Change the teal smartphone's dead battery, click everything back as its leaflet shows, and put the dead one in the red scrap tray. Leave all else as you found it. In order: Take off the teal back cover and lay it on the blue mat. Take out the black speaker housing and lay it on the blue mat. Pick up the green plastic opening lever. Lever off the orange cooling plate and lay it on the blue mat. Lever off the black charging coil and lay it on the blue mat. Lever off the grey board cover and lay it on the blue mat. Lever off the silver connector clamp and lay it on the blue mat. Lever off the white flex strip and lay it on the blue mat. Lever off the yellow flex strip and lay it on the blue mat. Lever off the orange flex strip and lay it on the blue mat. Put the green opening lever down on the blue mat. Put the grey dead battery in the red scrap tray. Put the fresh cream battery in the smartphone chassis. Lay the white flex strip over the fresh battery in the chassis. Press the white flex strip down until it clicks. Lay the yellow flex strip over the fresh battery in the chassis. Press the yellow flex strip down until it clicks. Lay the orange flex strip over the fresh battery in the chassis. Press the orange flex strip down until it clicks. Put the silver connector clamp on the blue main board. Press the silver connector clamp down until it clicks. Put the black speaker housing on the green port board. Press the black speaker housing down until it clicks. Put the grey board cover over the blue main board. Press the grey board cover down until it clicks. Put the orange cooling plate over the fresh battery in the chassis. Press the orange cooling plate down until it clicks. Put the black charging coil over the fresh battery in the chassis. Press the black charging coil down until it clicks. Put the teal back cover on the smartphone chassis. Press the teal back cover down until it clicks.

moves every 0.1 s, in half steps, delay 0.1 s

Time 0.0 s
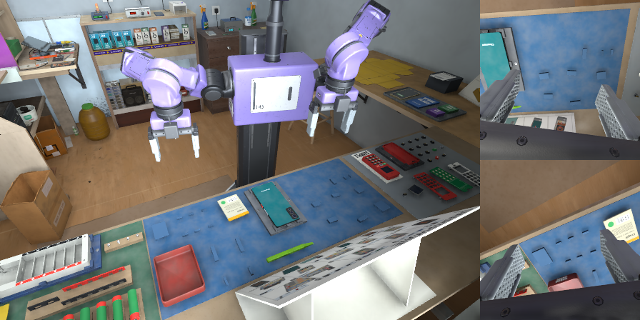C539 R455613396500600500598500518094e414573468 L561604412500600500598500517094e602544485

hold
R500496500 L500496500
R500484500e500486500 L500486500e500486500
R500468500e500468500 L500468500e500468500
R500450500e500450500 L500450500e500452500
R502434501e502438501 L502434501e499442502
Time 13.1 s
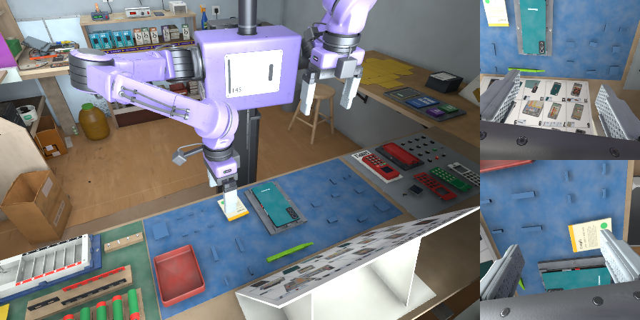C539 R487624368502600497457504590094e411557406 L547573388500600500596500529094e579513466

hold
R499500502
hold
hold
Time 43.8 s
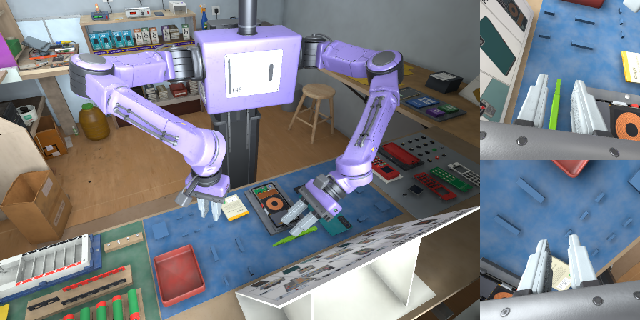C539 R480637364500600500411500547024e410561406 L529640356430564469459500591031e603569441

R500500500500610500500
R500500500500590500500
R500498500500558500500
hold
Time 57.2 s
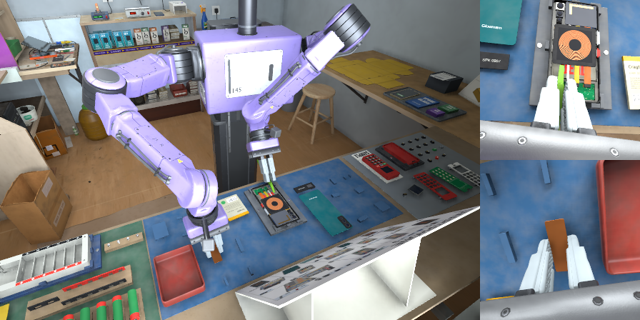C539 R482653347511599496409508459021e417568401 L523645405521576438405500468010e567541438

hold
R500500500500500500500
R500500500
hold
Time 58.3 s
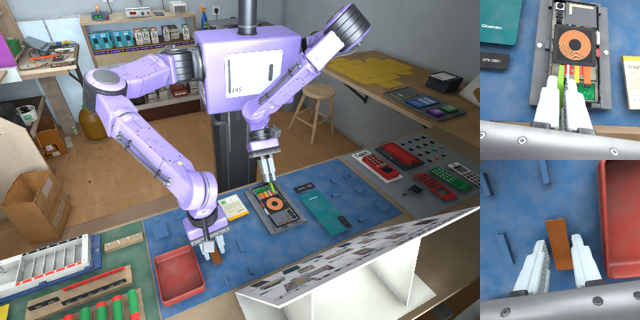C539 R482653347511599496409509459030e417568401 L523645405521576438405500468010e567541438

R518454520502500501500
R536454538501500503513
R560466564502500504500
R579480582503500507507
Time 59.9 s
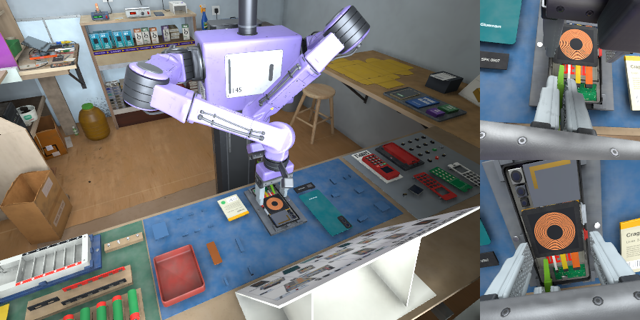C539 R523648390500600500409500458071e444562395 L523646404521576438405500467010e567542437

R501510503
hold
hold
hold
L500502500501500498500
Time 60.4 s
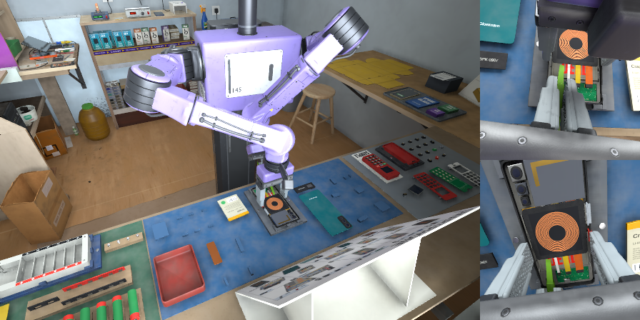C539 R523650390500600500409500458071e445563395 L523647404521575438405499468010e566542437

L501502498
L503502495
R501500498500502500500 L503502490
L504500489
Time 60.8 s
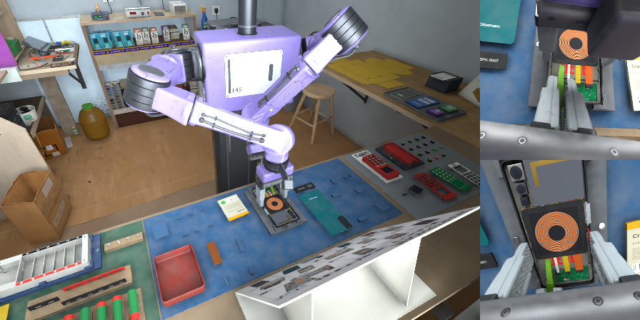C539 R523650390500600500409500458071e445563395 L523647404522575438405500468010e566542437

L504498489
L505496491
L504494493
L502492497
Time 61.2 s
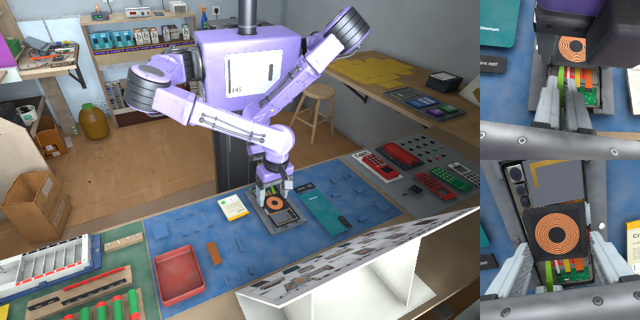C539 R523650390500600500409500459071e445563395 L523647403521576438405500468010e567542437

L500490500
hold
L500494500
hold
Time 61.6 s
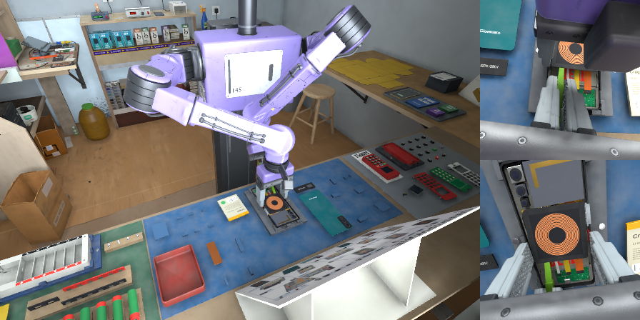C539 R523650390500600500409500459071e445563395 L523646403522575438405500468010e567541438

hold
hold
R500500500500500500490
hold
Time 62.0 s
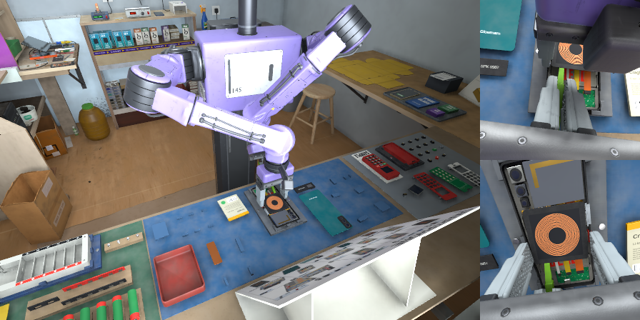C539 R523650390500600500409500459066e445563395 L523645402522575438405500468010e568541438

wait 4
R500496500
R498492499
R494482494
R488476486498500499500
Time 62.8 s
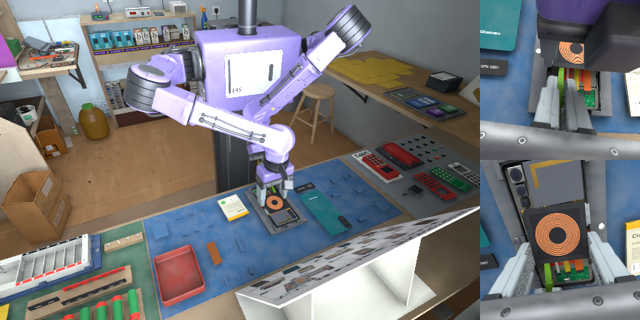C539 R523649390500600500409500459065e445563395 L523645402522575438405500468010e568541438

R472476465497500498500
R454482445494500499500
R437490423494500499500 L499498502
R427498408492500498500
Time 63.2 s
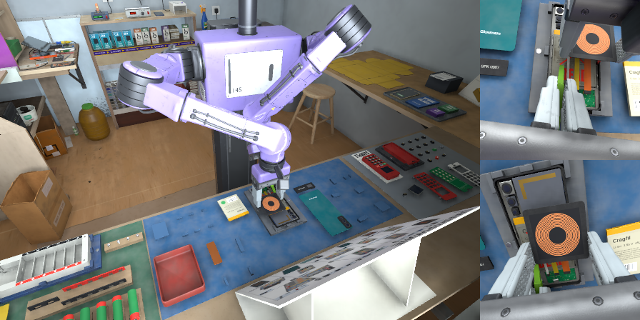C539 R518646384501600498409500459065e441561396 L523645403521575438405500468010e568541438

R420502399490500497500 L498496496
R417506397490500497500 L497496489500498500500
R419508401490500497500 L498496476500496500500
R425512407490500497500 L499498462500492500500
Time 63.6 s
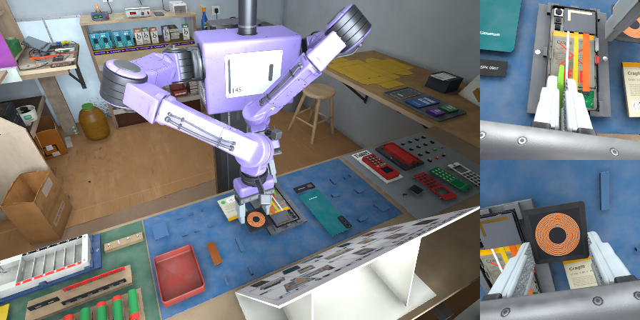C539 R507646369503600494409500459065e432561397 L523645402522575438406500467010e568541438

R441522427 L501500452500492500500
R459532448 L499500446500492500500
R477538472 L501500444499492502500
R489536487498500499500 L501500447499492502500
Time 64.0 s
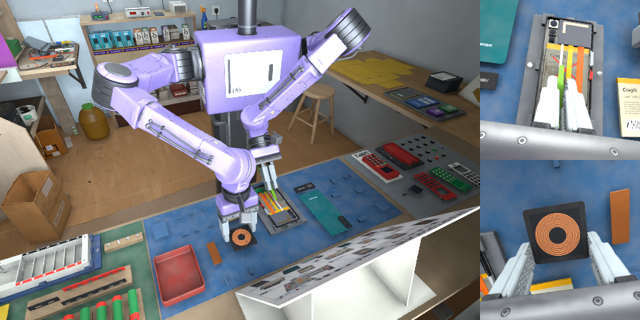C539 R497651357504599491409500459065e426564398 L523645393525575439407501463010e568543437

R496526495 L502500457
R498518499498500499510 L502500469500496500500
R500508500498500499509 L500498481
L501498491500498500500
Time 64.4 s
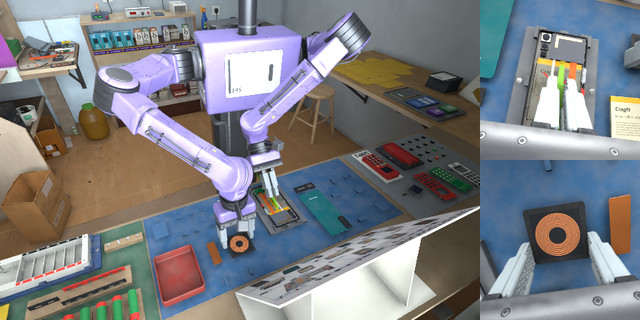C539 R497654357505599490409500459074e426566398 L523645388526576440408500460010e568545436

hold
L500500500
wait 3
R500496500
R500490500
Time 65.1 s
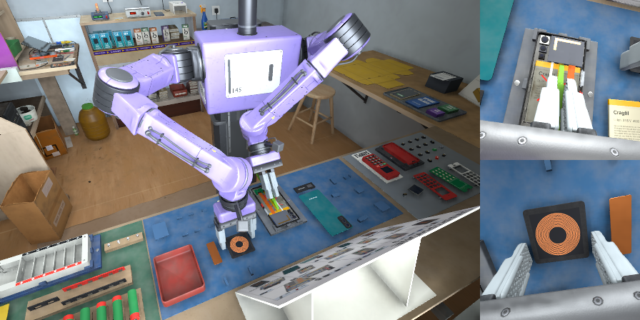C539 R497654357505599490409500459074e426566398 L523645387526576440409500460010e568545436

R502476501
R505462503502500501497
R521454512
R543454526505500503495
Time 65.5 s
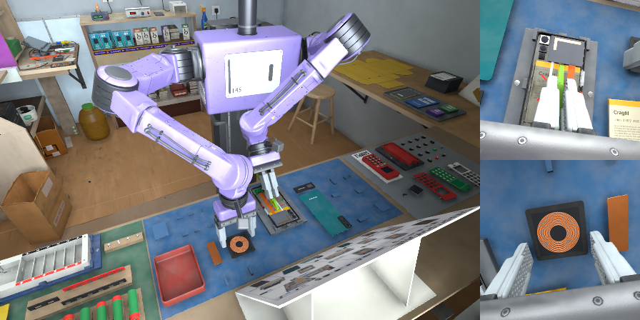C539 R497651357505599490409500459071e425565398 L523645387526576440409500460010e568545436

R573466541507500504500
R598478554510500503494
R615490564511500504500
R621498567513500505497
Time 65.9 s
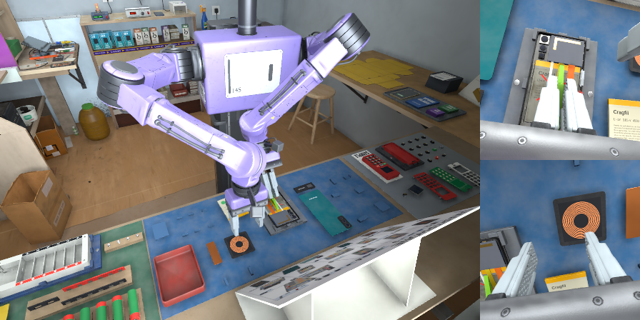C539 R506645362503600492409500459060e431562397 L523645387527576440409500460010e568545436

R609506563511500504500 L500502500
R592514553510500503500 L501506498
R565520536 L501510498
R538526523 L501512498
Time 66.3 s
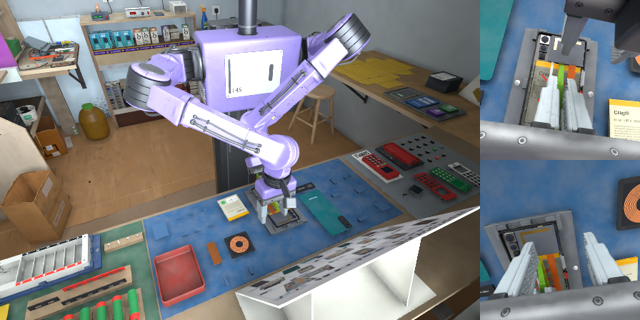C539 R523646371500600499409500459057e447563395 L523645387526576440409500460010e568546436

R517522510 L501510498
R505518503500500500500 L500508500
hold
hold
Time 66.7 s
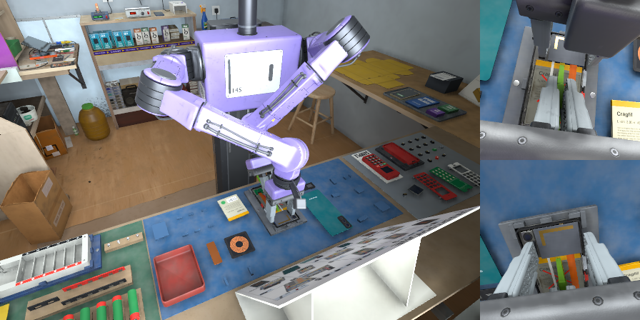C539 R528650374500600500409500459057e452565395 L523647387527575440409500459010e567547435

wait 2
L500502500
L499502497e495496501
L500502496e495496501
L502502492e497498501
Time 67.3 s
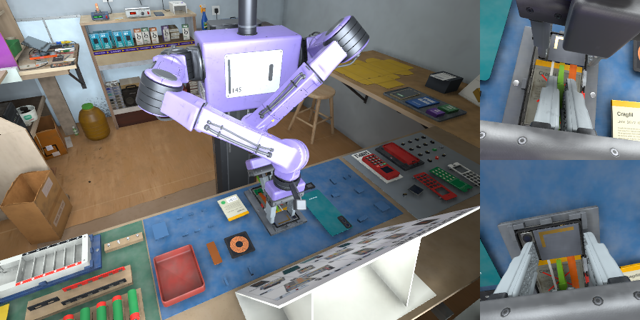C539 R528650374500600500409500459057e452565395 L523647387527575440409500459010e567546435

L503502490e503502499
L504500489
L505500491
L504500493
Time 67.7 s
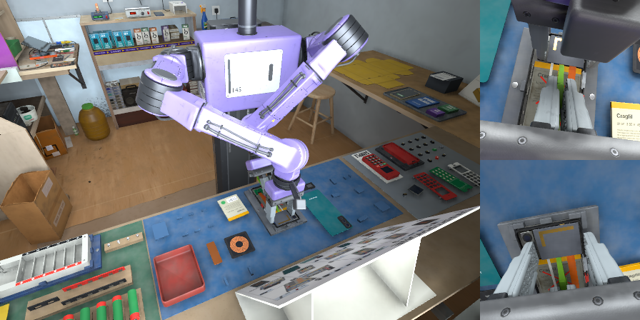C539 R528650374500600500409500459057e452566395 L524647386526575440409500460010e567546435

L503500495500500496500
L501500494503502490500
L500500496507502481500
L499500495512504472500
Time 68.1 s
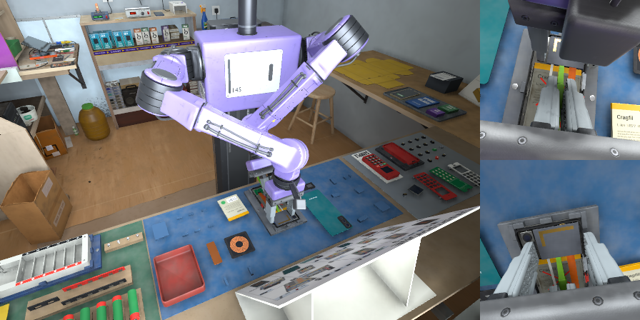C539 R528650374500600500409500459057e452565395 L524647386527576441408502460010e567546435

L499500495512506468500e453510497
L499500495513506466500e461518495
L499500495510506471500
L500500496509504477500e482520494
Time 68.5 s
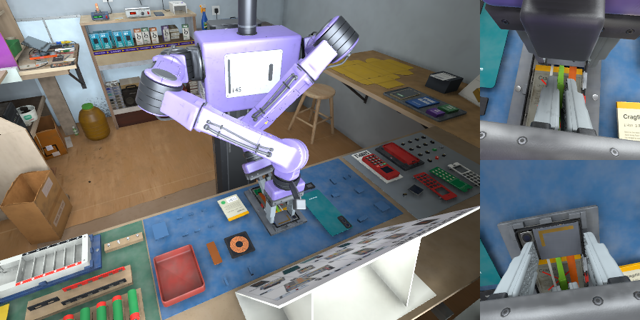C539 R527650374500600500409500459057e452566395 L523647385539574446409521463010e559548435

L500500496505504487500
Le509516493
L503498495500502500500
L503496495496500507500
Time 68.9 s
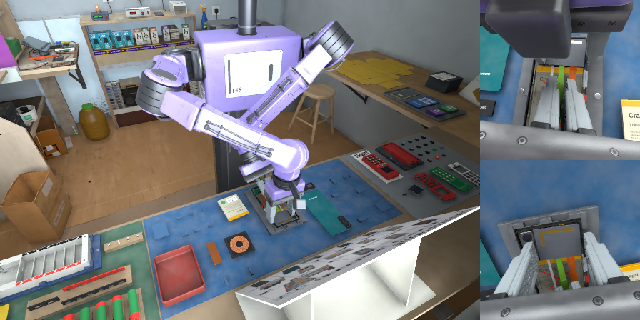C539 R528650374500600500409500459057e452566395 L523647385544573447411529465010e559551434

L503496495493498516500
L505494496487496525500
L505494496484494530500
L507494497482494534500
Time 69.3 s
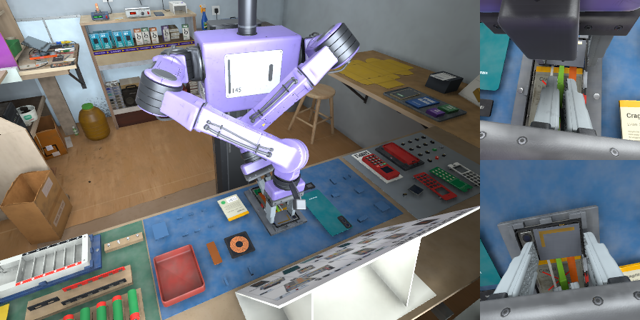C539 R528650374500600500409500459057e452566395 L524646385538575445409519463010e565550434

L504496500486494531500
L503496502490496524500
L502498501
hold
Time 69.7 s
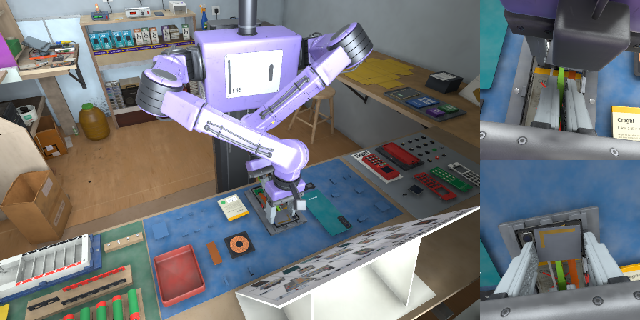C539 R528650374500600500409500459057e452566395 L524645385528576441408502460010e572551434

hold
R500500500500500500490
hold
hold
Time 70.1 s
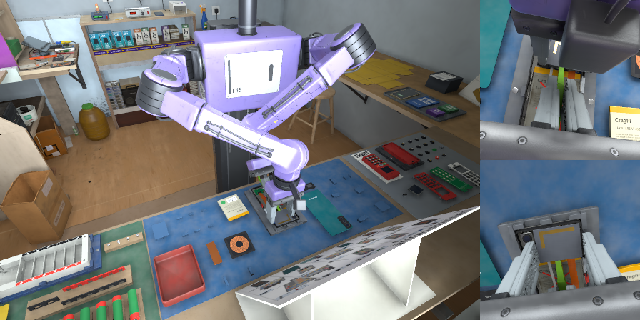C539 R528650374500600500409500459051e452566395 L524646385527576440408501460010e573551434

hold
R500500500500500500495
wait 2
R499496502
R499492502
R500482500500504500500
R497474498500508500500
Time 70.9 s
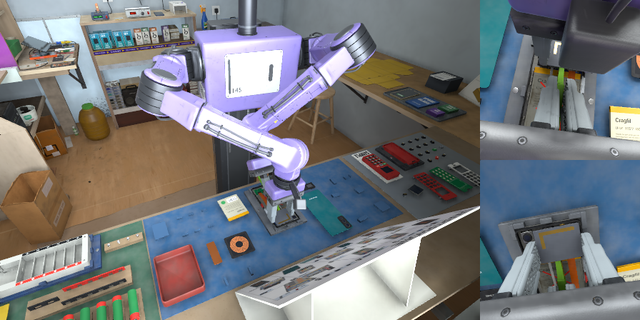C539 R528649374500600500409500459051e452565395 L524646385527576440408501460010e573551434

R493474496499520502500
R488480493497530501500
R485490491496540502500 L499498502
R484496488496546502500 L498498503
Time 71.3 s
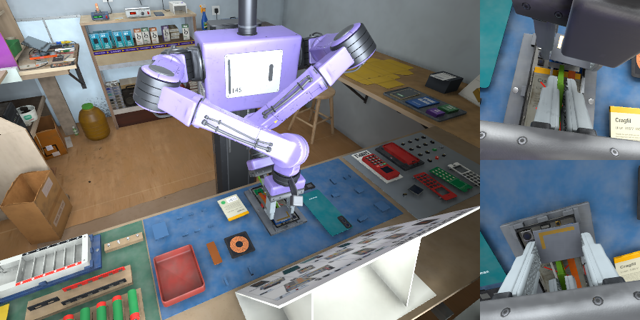C539 R526646373500600499404499472051e450563395 L524646385527576440408501460010e573551434

R481500489496550502500 L499496506502500497500
R481500489496552502500 L500496512507502492500
R481502489495552504500 L502494513511504486500
R479502488495552504500 L502496515517504480500
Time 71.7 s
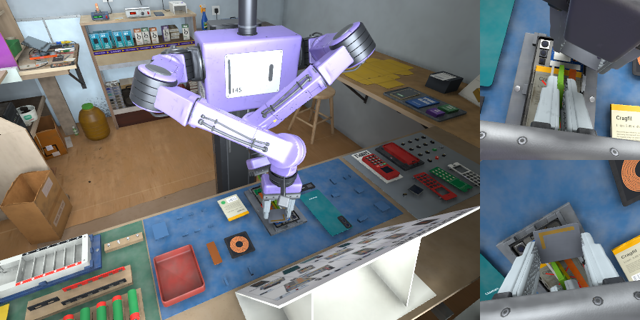C539 R524646372498600498400498495051e449563395 L524645386528576441408503460010e572550434

R480502486496552502500 L503496514517504480500
R480502486496552502500 L504498512515502483500
R481502489496552502500
R481502489496552502500
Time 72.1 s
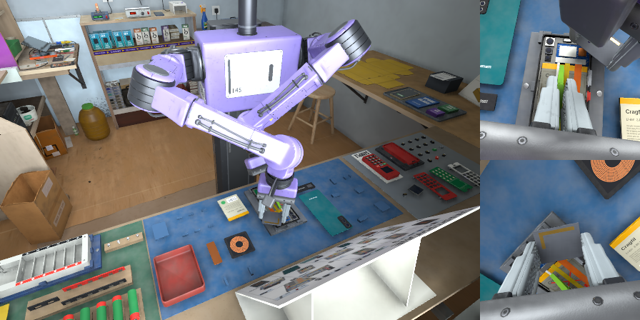C539 R521646369496600496403497523051e448563395 L525645388535578447408516463010e569549434

R481502489496550502500
R481502489496550502500
R481502489495550504500
R481500489495552504500
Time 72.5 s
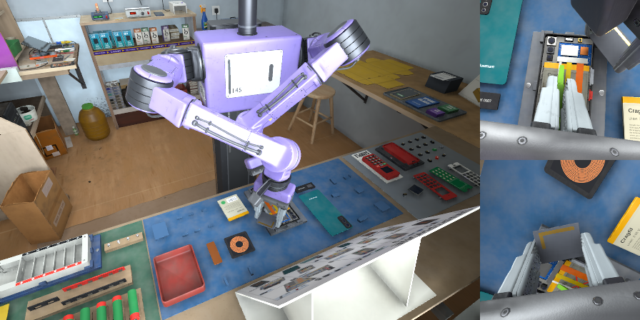C539 R518646368493600496413496549051e446563395 L525644388536578448409517463010e568549434

R481500489495552504500
R481500489496552502500
R481502489496552502500
R478502489496552502500
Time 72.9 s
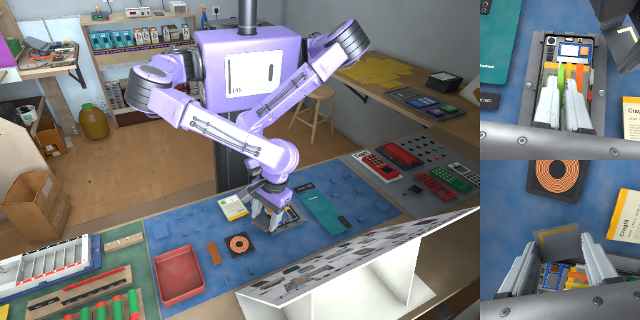C539 R515646366490599496430496571051e446564395 L525644388536578448409517463010e568549434

R480504490496550502500
R481508489496548502500
R486518492496538502500
R490528494499530502500
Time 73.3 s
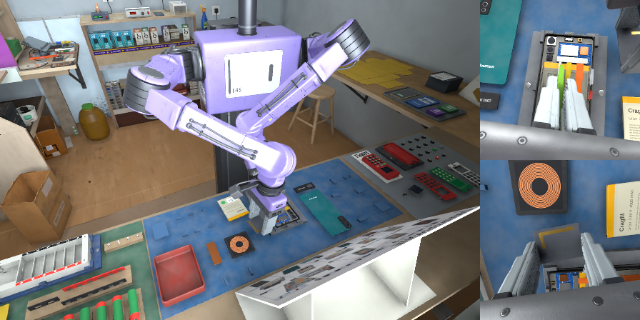C539 R512648364488599497453497588051e445565395 L525644388536578448409517463010e568549434

R494536499
R497538498
R498530499
R500522500498502499510
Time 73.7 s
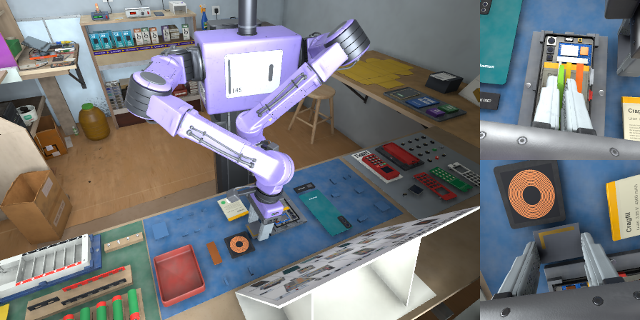C539 R511653364487599498460497592051e445568394 L525644388536578448409517463010e568549434

R500510500498502499509
hold
R500500500500500500500
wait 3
R500498500
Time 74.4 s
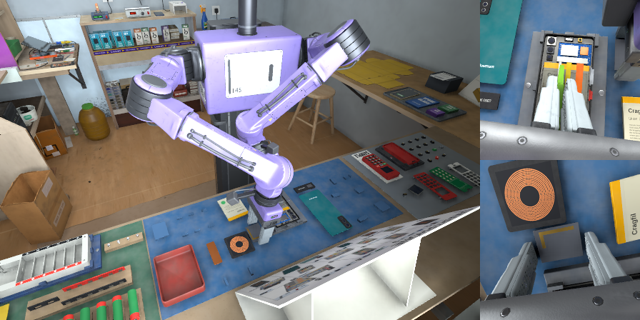C539 R511654363488599497461497592060e445569394 L525645388536578448409517463010e568549434

R500492500
R500480500
R502466504500500500489
R512456512501500498500
R526452523501498494477
